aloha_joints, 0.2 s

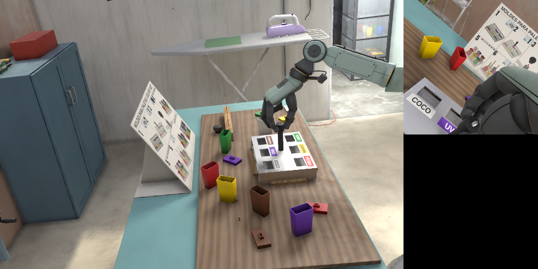R joints 37 12 96 18 -77 -29, 571 -274 153, 0 0 -100, 99 -12 0, 18, tips 19 38 148, 31 74 150, 8 75 149, -13 50 68. Torso joints 782. Base. Camera 986 843 724, -12 -89 -44, -97 19 -12
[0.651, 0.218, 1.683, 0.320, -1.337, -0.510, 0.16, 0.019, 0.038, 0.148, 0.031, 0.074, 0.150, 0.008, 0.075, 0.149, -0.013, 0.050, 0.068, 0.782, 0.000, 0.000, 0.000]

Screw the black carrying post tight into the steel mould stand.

[0.585, 0.177, 1.738, 0.117, -1.279, -0.178, 0.02, 0.021, 0.056, 0.142, 0.029, 0.064, 0.147, 0.008, 0.065, 0.145, -0.013, 0.050, 0.068, 0.782, 0.000, 0.000, 0.000]
